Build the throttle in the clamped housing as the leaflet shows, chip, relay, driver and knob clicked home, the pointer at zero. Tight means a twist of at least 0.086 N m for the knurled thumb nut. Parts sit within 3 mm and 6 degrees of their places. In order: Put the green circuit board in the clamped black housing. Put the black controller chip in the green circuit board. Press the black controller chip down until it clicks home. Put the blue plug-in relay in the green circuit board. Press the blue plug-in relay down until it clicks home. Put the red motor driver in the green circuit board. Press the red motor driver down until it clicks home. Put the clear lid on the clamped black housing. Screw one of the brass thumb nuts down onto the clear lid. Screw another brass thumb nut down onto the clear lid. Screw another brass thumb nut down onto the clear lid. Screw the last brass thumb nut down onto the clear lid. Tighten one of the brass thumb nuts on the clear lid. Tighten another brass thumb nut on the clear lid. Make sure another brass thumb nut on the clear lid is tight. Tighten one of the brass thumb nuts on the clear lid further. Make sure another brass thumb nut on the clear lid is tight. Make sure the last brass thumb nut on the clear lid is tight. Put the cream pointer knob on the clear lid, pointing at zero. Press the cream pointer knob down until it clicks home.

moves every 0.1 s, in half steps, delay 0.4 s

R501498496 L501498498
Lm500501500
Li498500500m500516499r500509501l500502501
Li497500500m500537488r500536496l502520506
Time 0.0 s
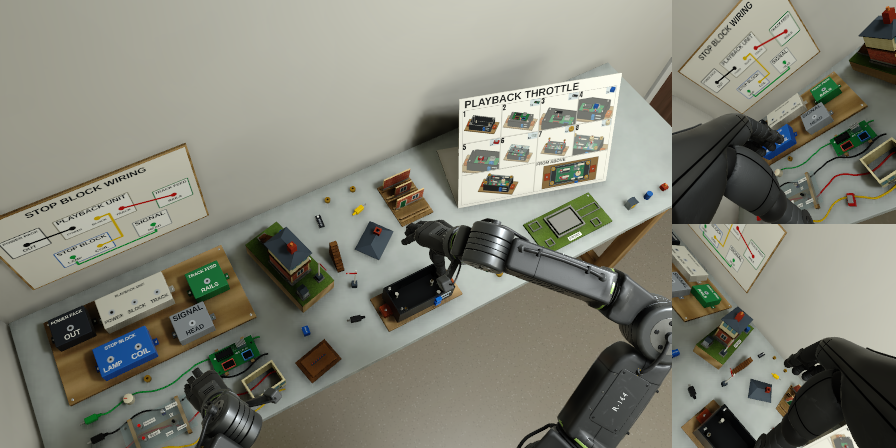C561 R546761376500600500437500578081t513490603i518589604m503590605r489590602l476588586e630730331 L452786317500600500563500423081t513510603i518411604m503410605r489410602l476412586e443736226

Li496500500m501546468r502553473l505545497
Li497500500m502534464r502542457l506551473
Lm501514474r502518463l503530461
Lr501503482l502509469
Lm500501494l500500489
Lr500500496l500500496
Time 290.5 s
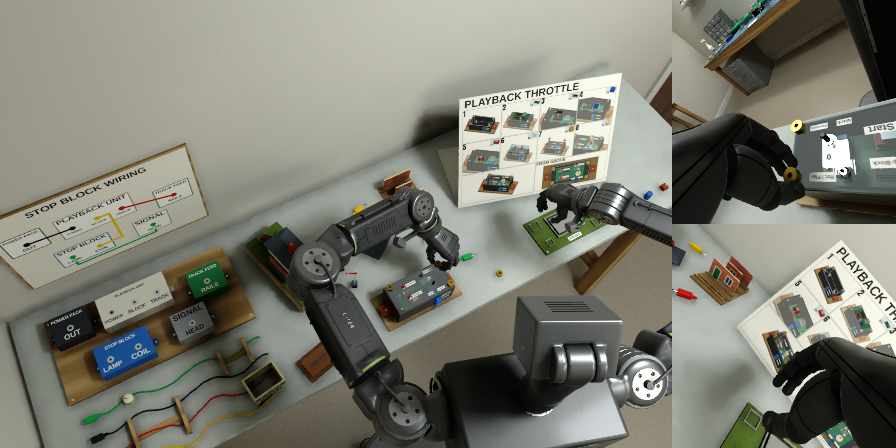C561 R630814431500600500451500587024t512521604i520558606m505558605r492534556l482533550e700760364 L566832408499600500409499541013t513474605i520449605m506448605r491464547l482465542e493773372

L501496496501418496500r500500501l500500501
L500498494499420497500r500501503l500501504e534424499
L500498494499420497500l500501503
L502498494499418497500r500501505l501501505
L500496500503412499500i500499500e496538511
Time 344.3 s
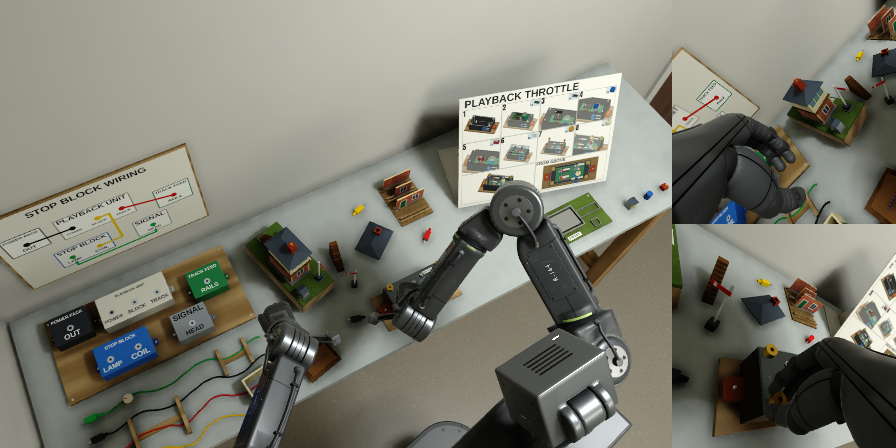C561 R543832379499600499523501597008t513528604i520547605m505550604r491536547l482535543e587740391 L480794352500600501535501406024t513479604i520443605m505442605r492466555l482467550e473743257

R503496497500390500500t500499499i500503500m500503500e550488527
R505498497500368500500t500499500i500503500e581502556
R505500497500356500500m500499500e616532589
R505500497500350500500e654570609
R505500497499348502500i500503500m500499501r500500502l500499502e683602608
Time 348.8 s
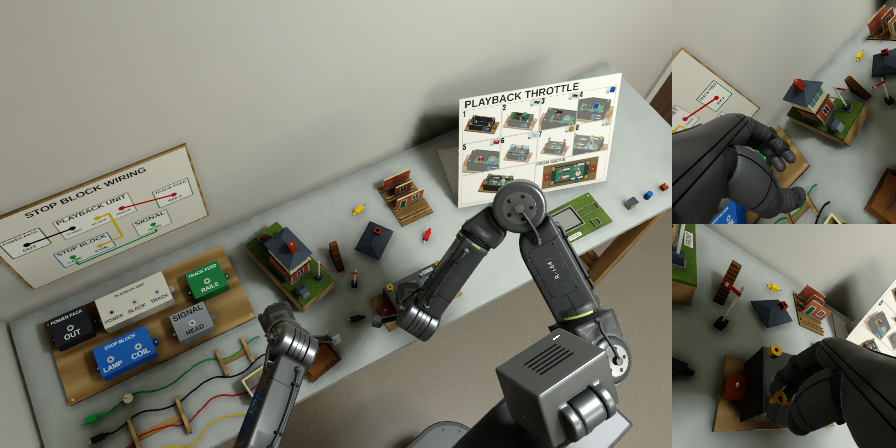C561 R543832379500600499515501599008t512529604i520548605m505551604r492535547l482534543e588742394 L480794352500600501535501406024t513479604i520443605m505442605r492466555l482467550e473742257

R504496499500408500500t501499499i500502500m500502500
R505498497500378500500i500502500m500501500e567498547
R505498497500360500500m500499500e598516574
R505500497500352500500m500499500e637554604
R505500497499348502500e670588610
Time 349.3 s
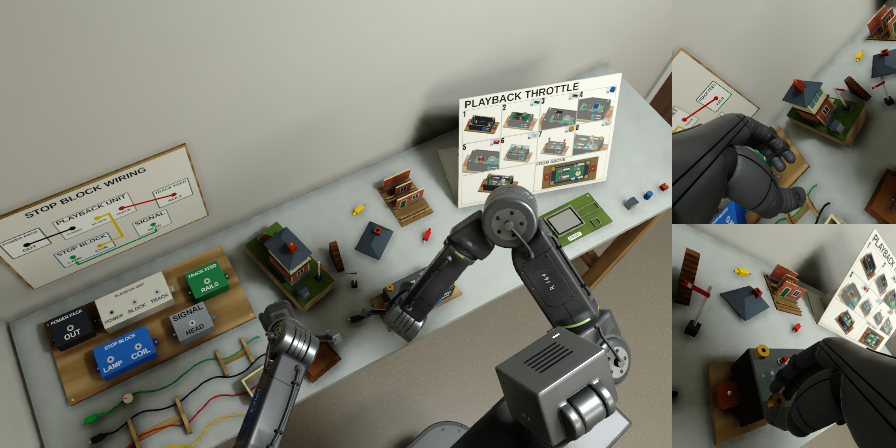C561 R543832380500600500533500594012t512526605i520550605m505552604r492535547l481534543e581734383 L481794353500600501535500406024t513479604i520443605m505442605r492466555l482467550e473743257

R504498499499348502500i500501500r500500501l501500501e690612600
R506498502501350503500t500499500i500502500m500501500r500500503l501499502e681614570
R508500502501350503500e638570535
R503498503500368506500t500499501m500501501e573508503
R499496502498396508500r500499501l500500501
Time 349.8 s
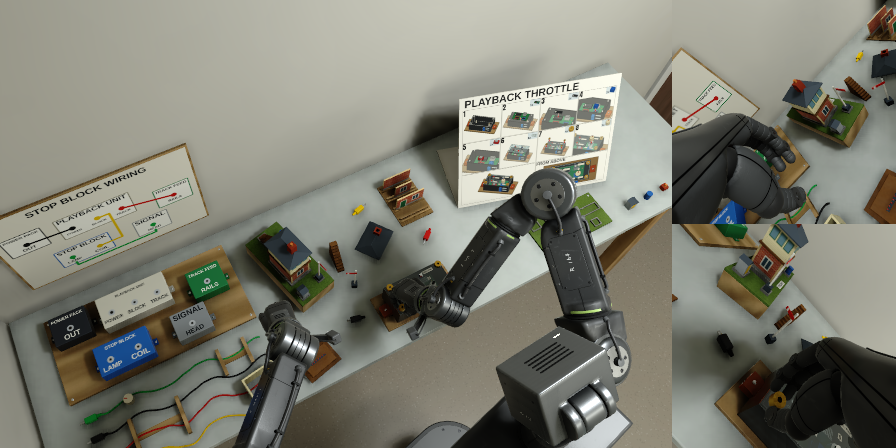C561 R543832379502600498431502573014t512526604i520551605m505552604r492535547l481534543e602739398 L481794353500600501535501406024t513479604i520443605m505442605r492466555l482467550e473743257

R497494501498422506500e480440479
R495494503501434504500m501499500e487482494
R495496503501436504500t501503500m501500500r500500505l500500505e515550518
R497498501499416502500t501505500i500497501e527616534
R504498501498392499500t500505500
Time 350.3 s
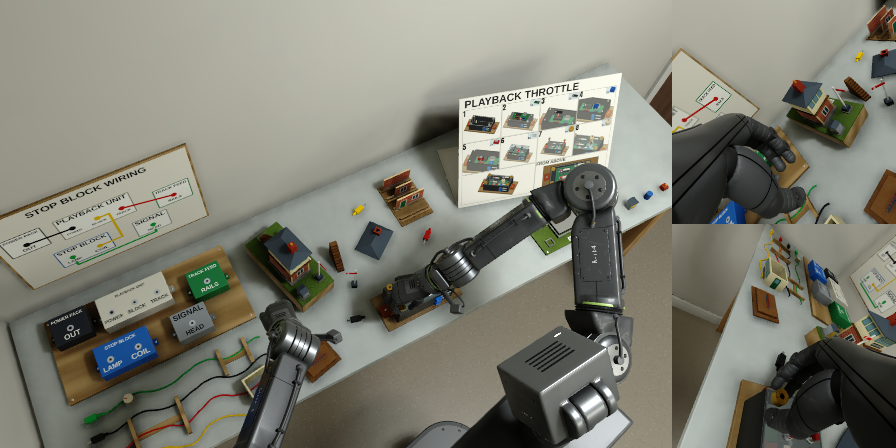C561 R544832379502600499401502486017t512524604i520554605m504555605r492534550l482533545e626749405 L481794353500600500535500406024t513479604i520443605m505442605r492466555l482467550e473743257

R504498499497380501500t500500499i500495500
R502500494495382503500t500501499i499498499m500499499
R499500491497412503500t500505498i499495498m500497499r500500499l500500499e446536503
R500500494497450503500t501510498i499494498m500495499r500500497l501500498
Rt501513496i499494498m500495498
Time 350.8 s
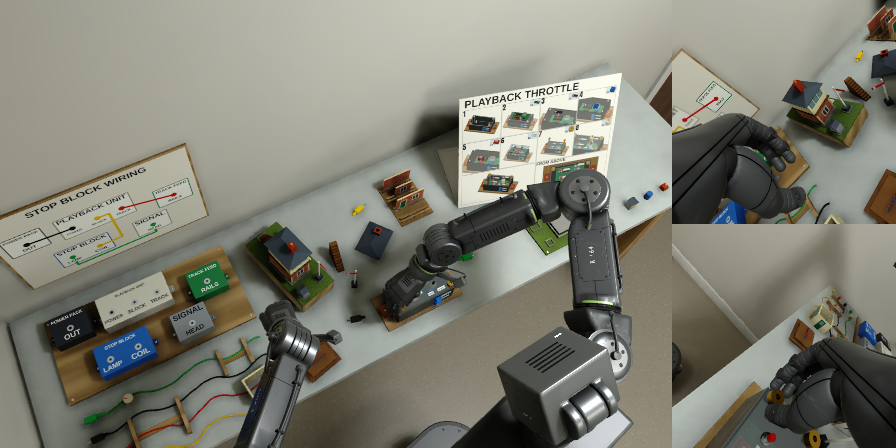C561 R544832380502600501426502433013t513528605i521553606m505554605r492534555l482533550e627758408 L481794353500600501535501406024t513479604i520443605m505442605r492466555l482467550e473742257

Rr499500498l501500498
Rm500498499r499500498l500500498
Rr500500498l500500498
R501498496503510499500r500500498l500500498
R501498496503540499500r500500498
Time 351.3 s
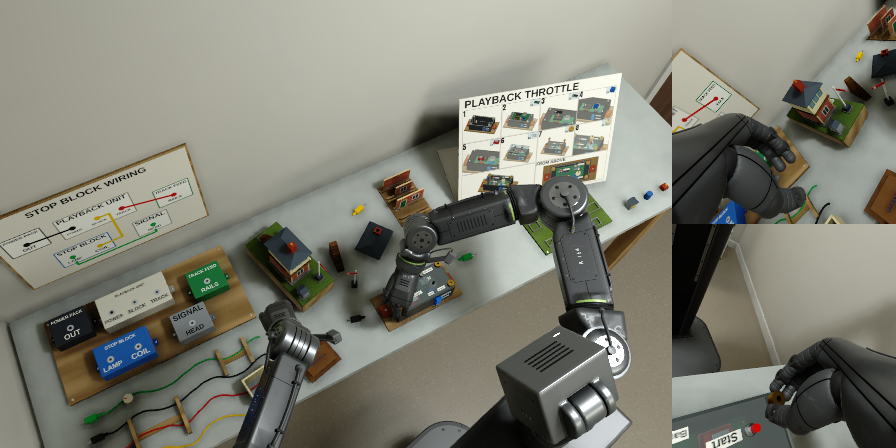C561 R543832380500600499465499406009t512528604i520550605m505550604r492534553l483533548e620767409 L481794353500600500535500406024t513479604i520443605m505442605r492466555l482467550e473743257

R501500496503574499500r500500498l500501498
R501500498502600501500e552456494
R499500497502614501500
R499498497501610503500t503512496r500501499l500501498
R501498496499600504500e507438485
R500498494497590503500e517498499
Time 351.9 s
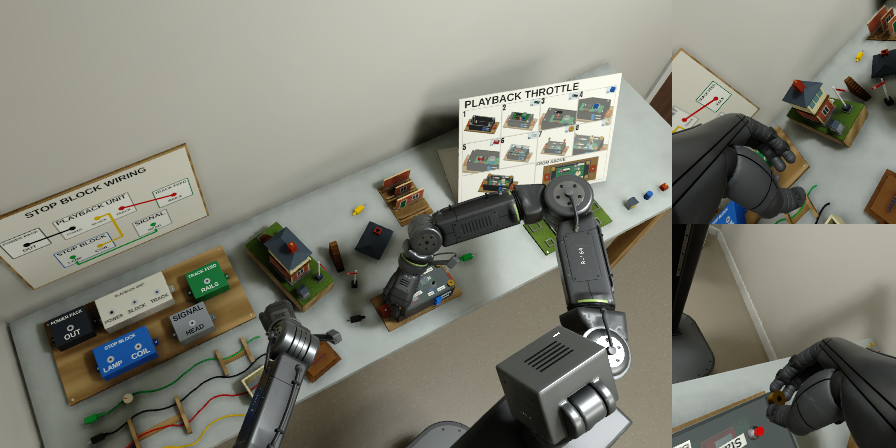C561 R543832380501600500449501414009t512529604i520550605m506550604r492534549l482533545e623766409 L481794353500600500535500406024t513479604i520443605m505442605r492466555l482467550e473743257

R499498496497592503500t503511497r500501499e524552510
R498498499499612502500
R497498501501634503500i499497499
R497496503503648503500e418532507
R497496503503652505500e374482492
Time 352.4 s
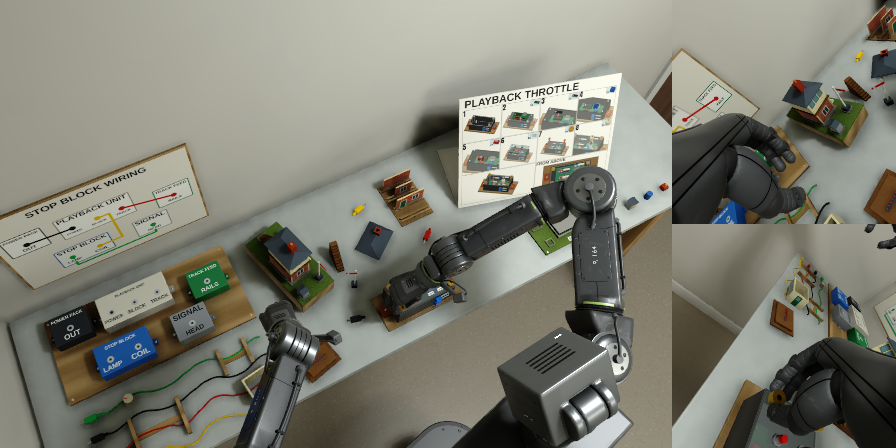C561 R544832379502600501404502473009t511529604i520550605m506551604r492535548l482535543e628754407 L481794353500600501535501406024t513479604i520443605m505442605r492466555l482467550e473742257

R497496501503652503500e332420462
R499496504506652502500e314376426
R501496504507654498500e317370396
R503496505507650498500e348396391
R505496504505636497500t504512496m499497499e384428399
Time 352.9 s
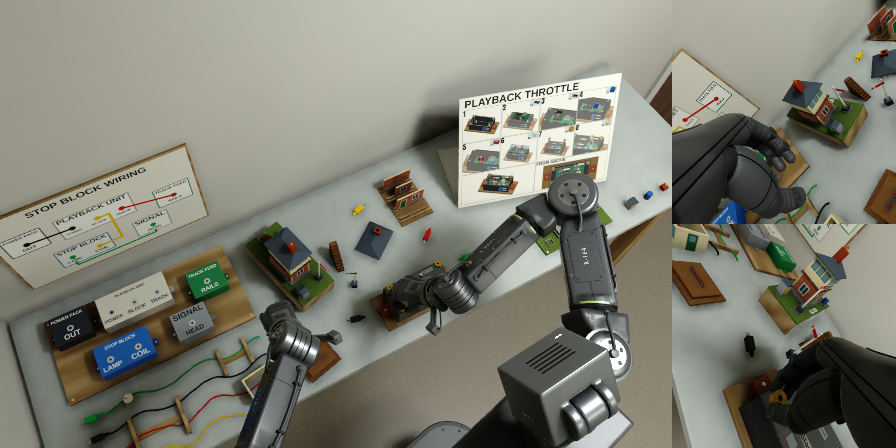C561 R544832379502600498420503560008t512529604i520550605m506551604r492536547l482535543e619763409 L481794353500600501535501406024t513479604i520443605m505442605r492466555l482467550e473743257

R505496504505612497500t503508498i500499500m500498500e417448414
R504494501503572499500t500502500m500499500e447464436
R503494499503526499500t499500500i500501500m501501500
R503494499500472500500t500500499i500502500m500502500e498476480
R503496497500428500500t501499499i500503500m500503500
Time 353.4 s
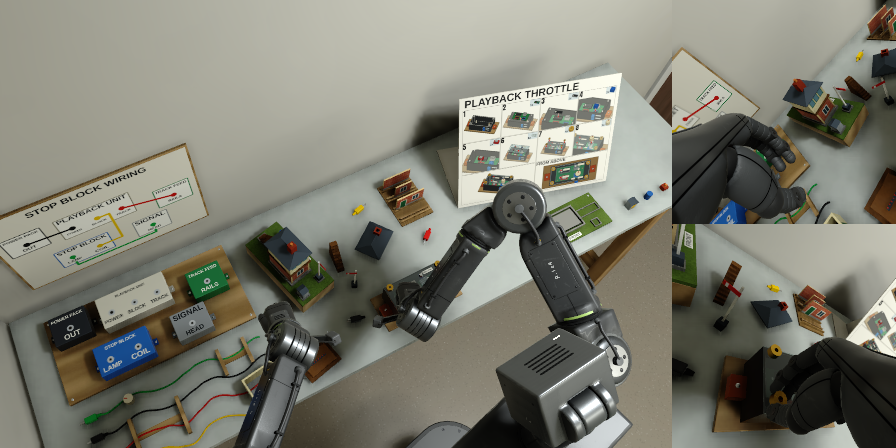C561 R543832379499600499514501599009t512529604i520549605m505551604r492536547l482535543e586740391 L480794352500600501535501406024t513479604i520443605m505442605r492466555l482467550e473742257

R505498497501390498500e550486527
R505498497501368498500m500501500e581502556
R505500497498356499500m500499500e616532589
R505500497498350499500e654570609
R505500497499348502500e683602610
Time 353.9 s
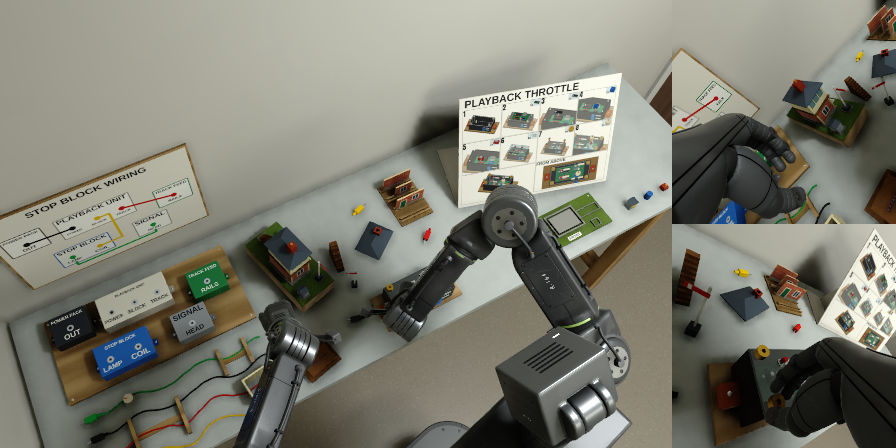C561 R543832380500600500526500596014t511525604i520551605m505553604r492536547l482535543e581734383 L481794353500600501535500406024t513479604i520443605m505442605r492466555l482467550e473742257

R504498499501350503500t500499500i500501500m500501500r500500501l500499503e691618590
R506498502501350503500e665598554
R505498504501358504500i500501500r500500501
R501498503498382506500r500500501
R499496502498410506500m500499500r500500501l501500501e492440479
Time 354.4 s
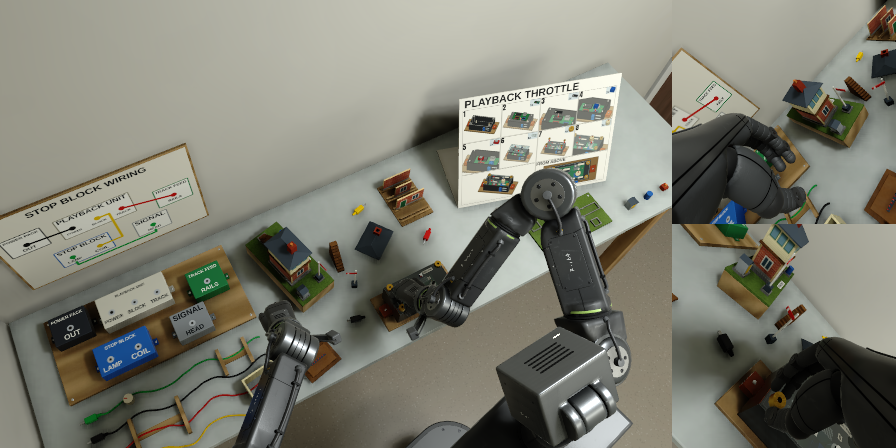C561 R543832379502600498431502573014t512525604i520552605m505553604r492536547l482535543e606741400 L481794353500600501535501406024t513479604i520443605m505442605r492466555l482467550e473743257

R497494503498430506500r500500502e478454482
R496494505501440504500m500498500e501512504
R495496503501432503500t501503500i500497500m500501500r500498506l500499504e525584527
R500498500499406502500t501504500
R504500499497384501500i500497500
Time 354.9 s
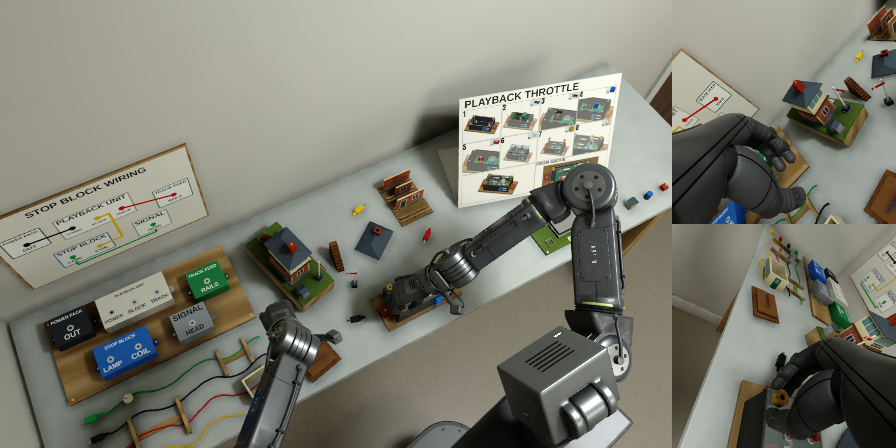C561 R544832379502600500401502486017t512525604i520553605m505555605r492536549l482534546e625747405 L481794353500600501535501406024t513479604i520443605m505442605r492466555l482467550e473743257

R503498497495380503500t500498500
R500500494495392503500t500502499i499498499m500498499
R500500494497428503500t501507498i499496499m500496499r500500498l500500498
Rt501511497i499495498m500495498l501500498
Rr500500497
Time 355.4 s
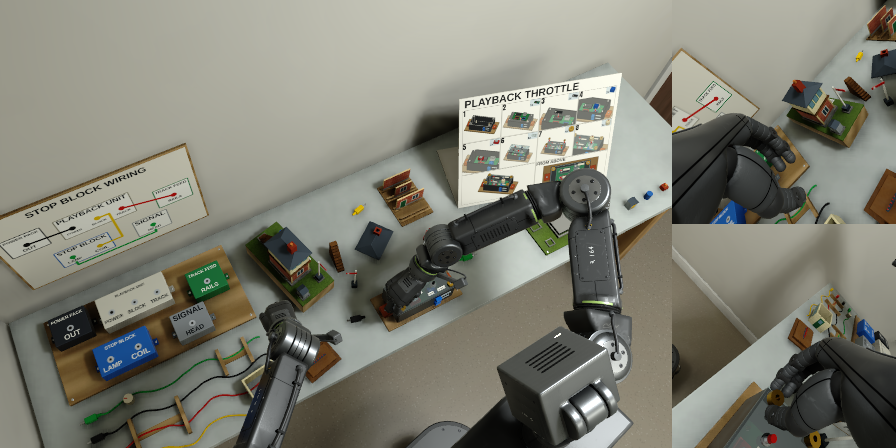C561 R544832380502600501425502434014t513527604i520552605m505555605r492534555l482533550e626760408 L481794353500600501535501406024t513479604i520443605m505442605r492466555l482467550e473743257

R501498496l501501498
Rm500498500r500500498
Rr500500498l500500498
R501500496503520499500r500500498l500500498e511486499
R501500496503554499500t500510497r500500498
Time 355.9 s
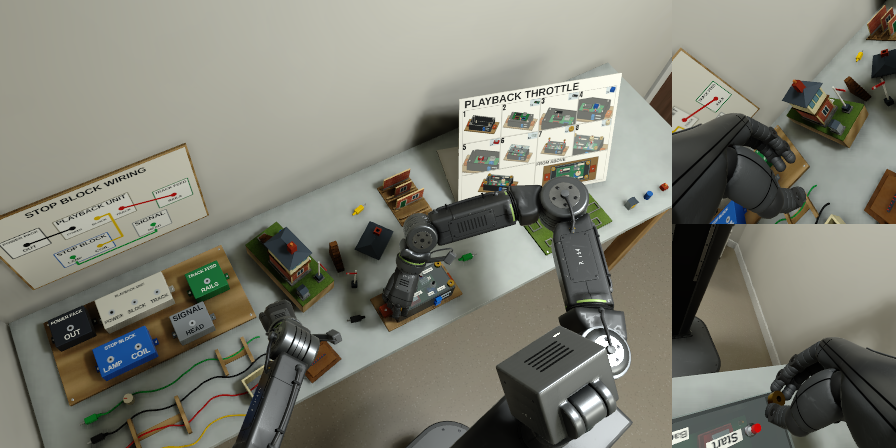C561 R543832380500600499465499406009t513529604i520550604m505551603r492534553l483533548e620768409 L481794353500600500535500406024t513479604i520443605m505442605r492466555l482467550e473743257

R501500498503586499500r500500498l500500498e546462496
R501498498500606500500r500501498
R498498499501614503500t502510497i499496500l500501499e526416483
R499498497499606502500m500498499l500501499e506416481
R499498496497594503500i499494498r499501499e508452488
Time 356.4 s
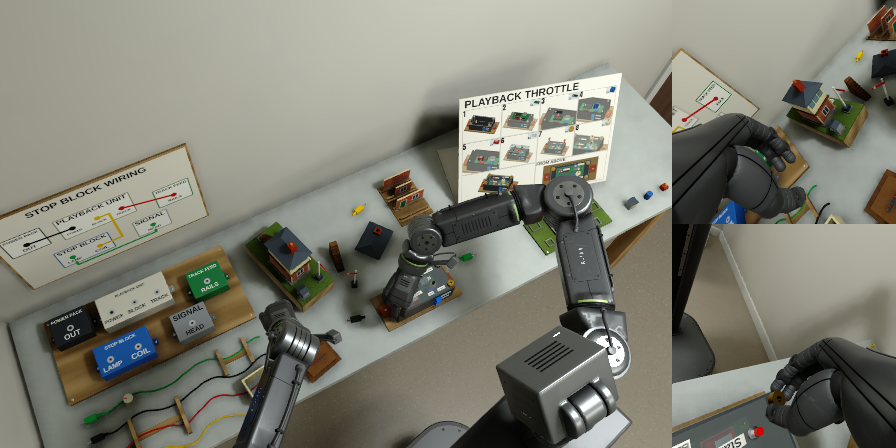C561 R543832380501600500450501414009t512529604i520550604m505550604r492533550l482534545e622767409 L481794353500600500535500406024t513479604i520443605m505442605r492466555l482467550e473743257

R499498496497586503500i499494498l500501499e520518502
R499500497499596502500e519562513
R499498502501618503500t503510497i499497499r500501499
R497496503503638503500e450554511
R497496503503650503500e404520504
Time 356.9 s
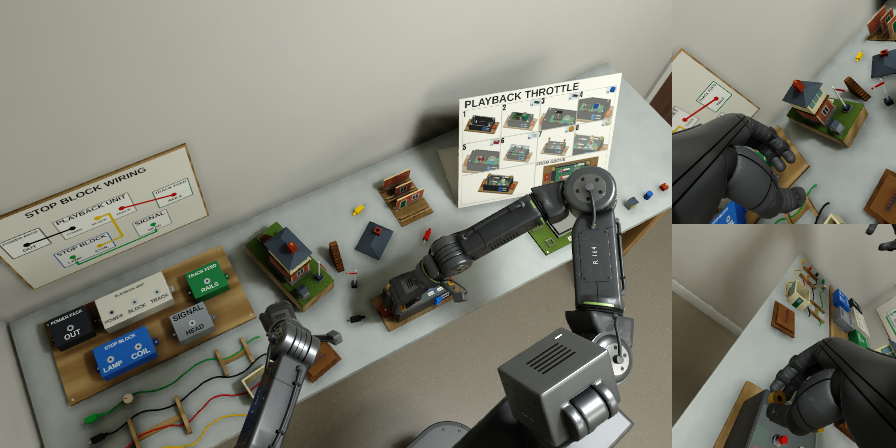C561 R544832379501600500404501472008t512529604i520549605m505550603r492535548l482534543e627753407 L481794352500600501535501406024t513479604i520443605m505442605r492466555l482467550e473743257

R497498503503652503500e358468485
R497498501503652503500e326404453
R499498504506652500500e311370415
R503496505507654498500e327374393
R503496505507646498500e360408393
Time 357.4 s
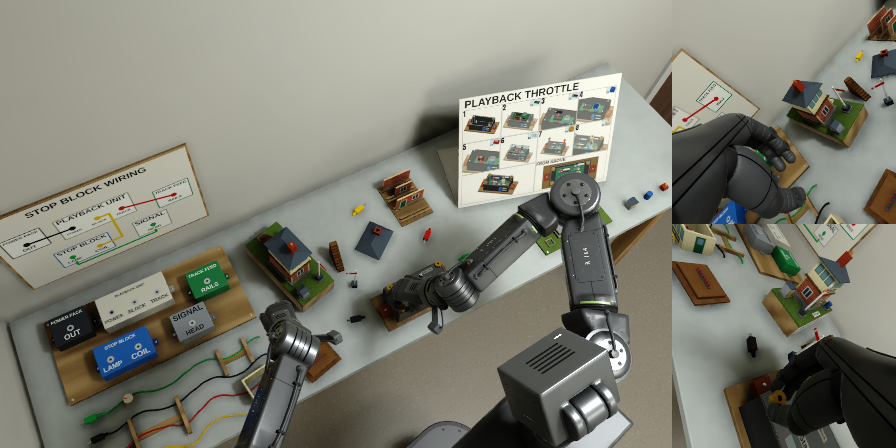C561 R544832379502600498412503548008t512530604i520550605m506551604r492536547l482535543e623763409 L481794353500600501535501406024t513479604i520443605m505442605r492466555l482467550e473743257

R503496503507630498500e393436404
R504496501505598497500t502505499i500498500m500499500e425454421
R504496501503558499500t500501500i501500500m500500499e454466443
R503496499501510498500t500499500i500501500m500501500
R503496499500460500500t500499500i500502500m500502500
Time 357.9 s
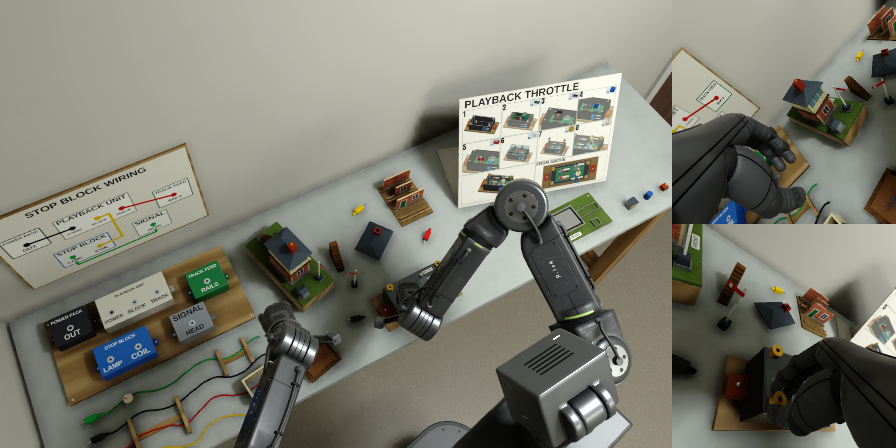C561 R543832379500600498502502600009t511529604i519549605m505550603r492536547l482535543e589742394 L480794352500600501535501406024t513479604i520443605m505442605r492466555l482467550e473743257

R503496499500416500500i499502500
R505496497500382500500e562492537
R505498497500362500500t501501499i500501500m500499500e588506560
R506498496500352500500e626540592
R505500497500350500500e662580610
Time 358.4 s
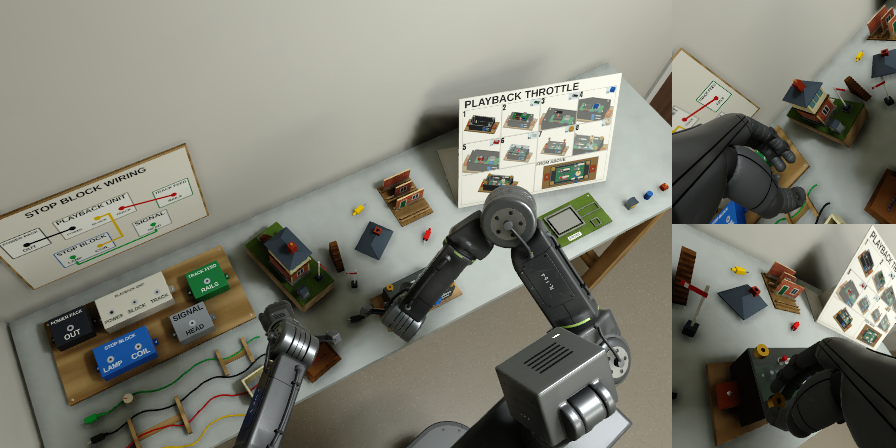C561 R543832380500600500535500594012t511526604i520550605m505552603r492536547l482535543e581735383 L481794353500600501535500406024t513479604i520443605m505442605r492466555l482467550e473742257

R505500497499350502500e686610605
R506500502501350503500e683616577
R505498504501348503500e649580540
R503498503501362504500
R500496500498390506500m500498499
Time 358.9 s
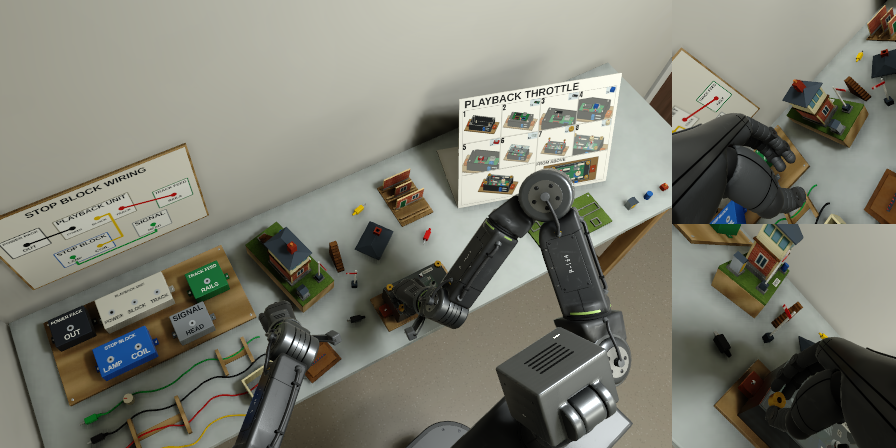C561 R543832379501600499435502576013t512527604i520552605m505552604r492536547l482535543e600738397 L481794353500600501535501406024t513479604i520443605m505442605r492466555l482467550e473743257

R498494499498418506500e482440479
R497494503500434506500i499498499e483464488
R497496503501440504500t501498501i500501500m500501501r500499502l500499502e509530511
R497498501501426503500t501502501i500497501m500503502r500498509l500498508e525606531
R502498501500400500500i501502501
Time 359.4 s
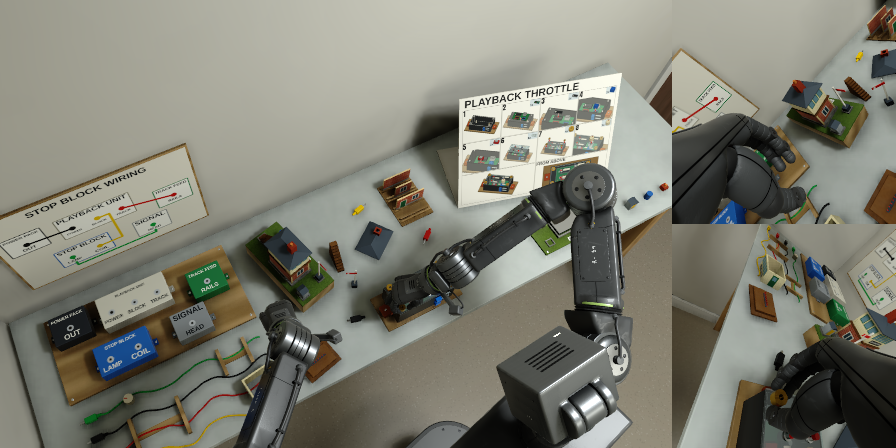C561 R544832379503600500400503494014t512527603i520553605m505553604r492536547l482535543e626749405 L481794353500600501535501406024t513479604i520443605m505442605r492466555l482467550e473743257

R504500501496382501500t500501500i500501500m500501501
R503500497495380503500t500504498i500499499m500497499r500500501l501500500
R499500491495402503500t501508497i499495498m500495498r500500497l501500498e446546505
R501498492497440503500t501509497i499494498m500495498
R500498494499472502500t501509497l500500498
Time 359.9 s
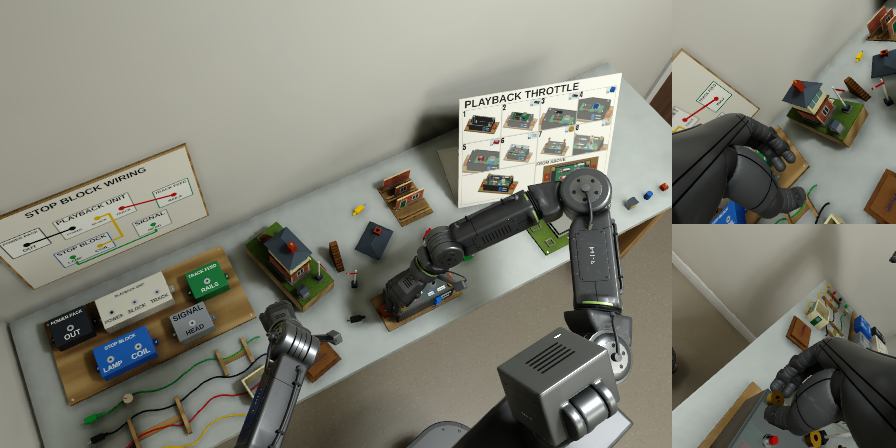C561 R543832380502600502417502444014t513526605i520552606m505555605r492534554l482533549e627757408 L481794353500600501535501406024t513479604i520443605m505442605r492466555l482467550e473743257

Rt500510497r500500498l500500498
Ri500498500r500500498
Rr500500498l501500498
R501498496502504501500r500500498
R501498498503530499500r500500498l500500498
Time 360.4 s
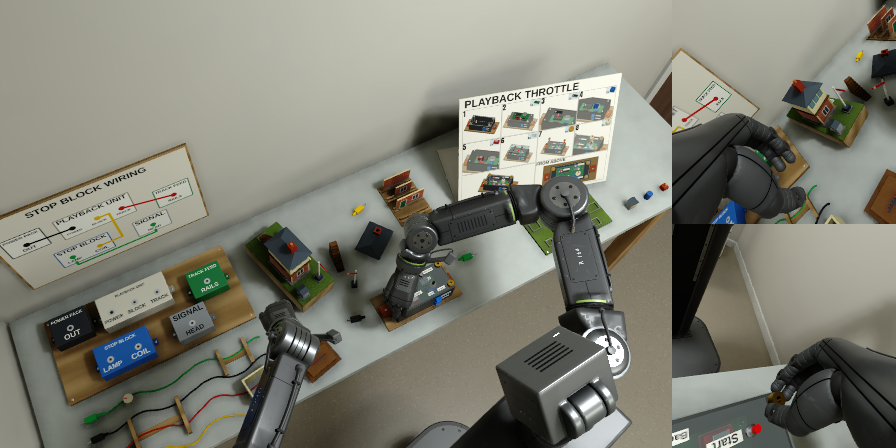C561 R543832379500600499465499406009t514528604i519550604m505550604r492534553l482533548e620768409 L481794353500600500535500406024t513479604i520443605m505442605r492466555l482467550e473743257

R501500498503564499500r500500498
R499500497502594501500t499511496m500497499r500501498l500501498e550458495
R499498497502610501500i500497499
R498498499499612502500t501511497
R499498497499602502500t501510497r500501499l500501499e506424483
R499498496497590503500e511474493
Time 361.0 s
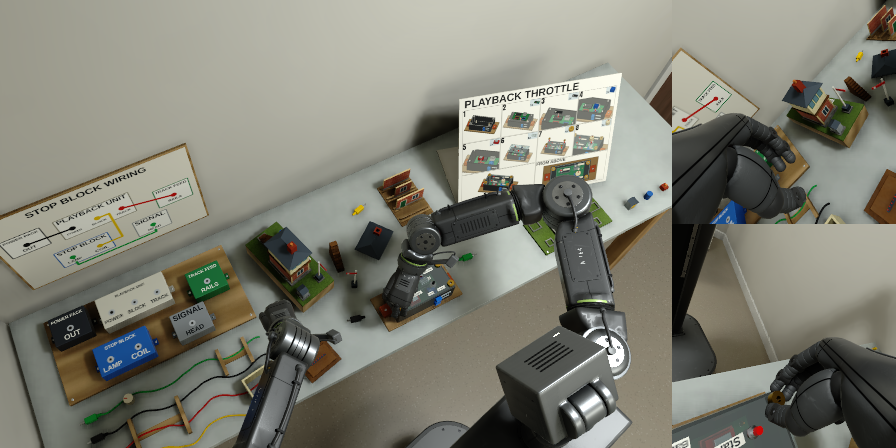C561 R543832380501600500452500412009t513529604i520550605m505550604r492533549l482533545e622767409 L481794353500600500535500406024t513479604i520443605m505442605r492466555l482467550e473743257

R499498496497586503500e522532505
R499500497499602502500
R497498501501626503500t503510497r499501500
R497496501503644503500e439544512
R497496501504650506500e392508501
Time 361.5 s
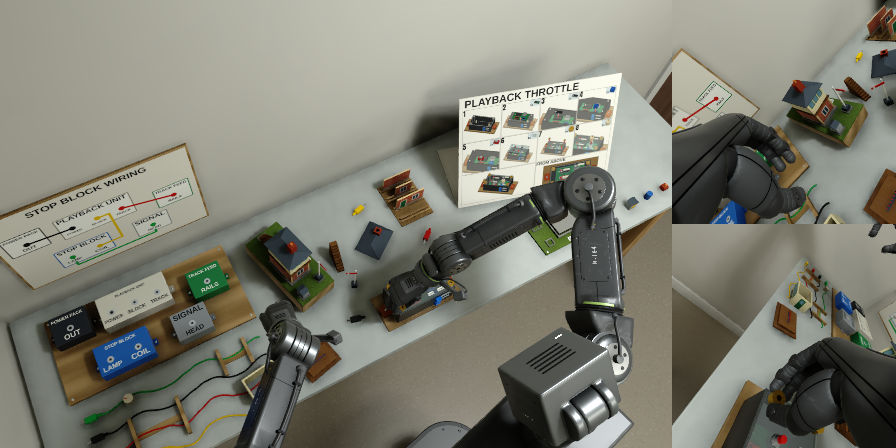C561 R544832379502600501405502469008t512529604i520550605m506550604r492535547l482535543e628753407 L481794352500600501535501406024t513479604i520443605m505442605r492466555l482467550e473742257

R497496501503652503500e349452478
R497498501504652501500e318392440
R499496504506652500500e312368405
R501496504507652498500t504511497e334382389
R503496505507642498500e370418396
